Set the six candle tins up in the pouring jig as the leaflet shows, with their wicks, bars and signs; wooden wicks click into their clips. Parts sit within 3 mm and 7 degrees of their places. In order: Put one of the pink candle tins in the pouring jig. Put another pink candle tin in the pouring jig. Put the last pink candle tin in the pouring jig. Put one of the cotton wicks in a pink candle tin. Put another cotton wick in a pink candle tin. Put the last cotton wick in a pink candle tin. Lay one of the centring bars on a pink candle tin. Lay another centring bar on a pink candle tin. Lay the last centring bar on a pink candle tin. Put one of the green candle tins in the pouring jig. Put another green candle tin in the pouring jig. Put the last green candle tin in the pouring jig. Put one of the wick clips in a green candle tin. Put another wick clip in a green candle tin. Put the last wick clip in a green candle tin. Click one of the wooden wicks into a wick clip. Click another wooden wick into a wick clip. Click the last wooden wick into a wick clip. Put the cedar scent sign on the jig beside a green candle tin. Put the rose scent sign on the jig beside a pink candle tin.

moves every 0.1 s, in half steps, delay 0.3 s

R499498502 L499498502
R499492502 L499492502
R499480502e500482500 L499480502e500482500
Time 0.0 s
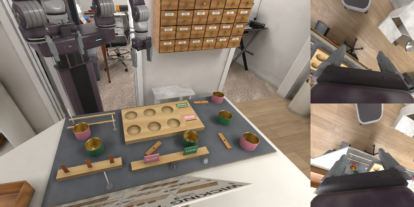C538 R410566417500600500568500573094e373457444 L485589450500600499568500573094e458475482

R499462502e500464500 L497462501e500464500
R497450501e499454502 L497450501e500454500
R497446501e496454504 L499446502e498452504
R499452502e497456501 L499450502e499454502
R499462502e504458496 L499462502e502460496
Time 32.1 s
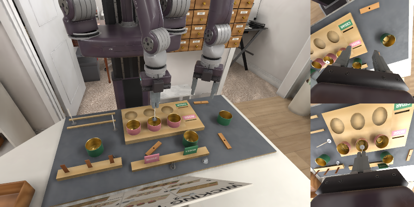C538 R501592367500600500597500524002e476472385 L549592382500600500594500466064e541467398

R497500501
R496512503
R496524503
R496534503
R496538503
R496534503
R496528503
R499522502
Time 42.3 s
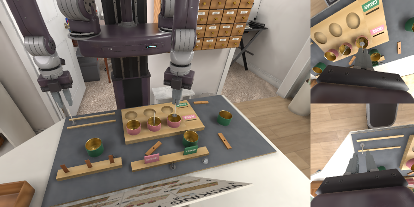C538 R413599375500600500595500532024e415472383 L521593370501600500594499466002e521469391

R500532500 L501544503499500502500
R501518503 L501536503
L501524503
R501498503 L501510503
hold
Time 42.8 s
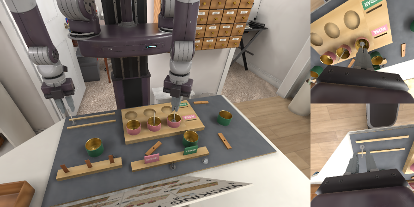C538 R414607374501600500595499532024e415480382 L521601370500600500594500466002e521476386

hold
R501498503498500499476
R501498503
hold
hold
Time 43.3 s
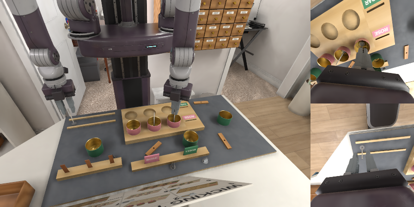C538 R414608374500600500595500532024e415481382 L521605370500600500594500466002e521479384

hold
hold
L501500503500500500515
hold
hold
hold
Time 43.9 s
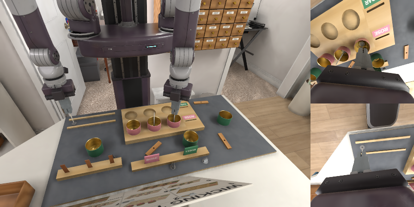C538 R414608374501600500595499532002e415481382 L521605370500600500594500466007e521479384

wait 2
R504478500 L501478503
R511460496 L502458501
R530456489 L510450498500498500500
R554462478 L522458496500494500512
R578468466 L544474484500486500500
R596474461 L565492474500478500500
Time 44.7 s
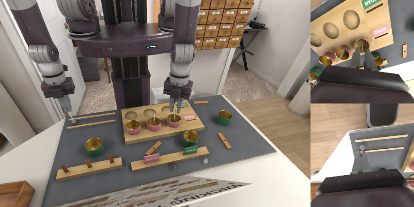C538 R414604374501600499595500531002e416477382 L521601370500600500594500466017e521475386

R604480463 L576516469500476500500
R606480468 L582536467500474500500
R607480478 L583546468501472498500
R608480485 L585550469501472498500
R608482494 L585550469498472499500
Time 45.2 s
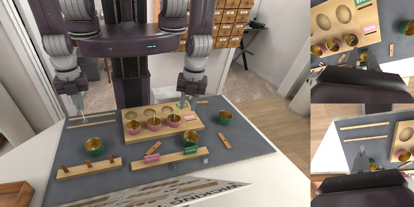C538 R434595365500600500595500531002e433469375 L533596365500600500598500479029e530473388

R609486502 L585550469498472499500
R609494506501500498500 L581548469499474497500
R603500505 L575544471499476497500
R578512506 L558536478499480497500
R551518506 L542524483499486497500
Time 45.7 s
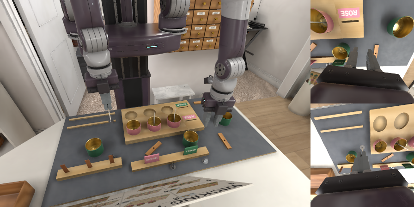C538 R462590361500600499595501531002e454464374 L556609356499600500600501504029e546488382

R525512504 L521512490499492497500
hold
hold
R496500503 L496498503498500499500
hold
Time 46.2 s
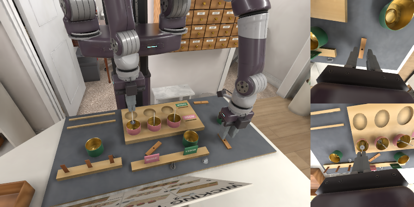C538 R480592362500600500595500531002e466468377 L570618350499600501598500519029e554499380

hold
hold
hold
R495498502
L495496502
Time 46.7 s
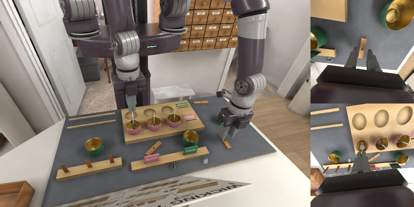C538 R480592362500600500595500531002e466469377 L570618350500600500598500520029e554499380

hold
R497498501 L496498500
hold
hold
hold
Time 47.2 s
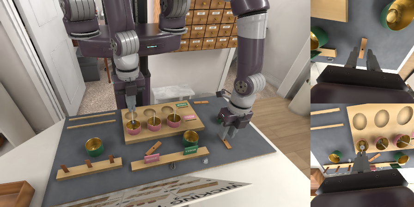C538 R480592362500600500595500531002e466468377 L569618350500600500598500520029e554499380

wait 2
R497516501 L499512502
R496536503 L500526500500498500500
R499546502 L501530498
R499546502 L500524500
R498538504 L499512502
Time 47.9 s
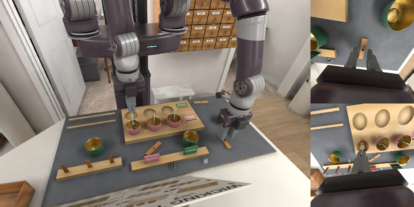C538 R480595362500600500595500531002e466469377 L569620350500600500598500520029e554500380

R496524503
R496510503
hold
hold
L497498501500500500471
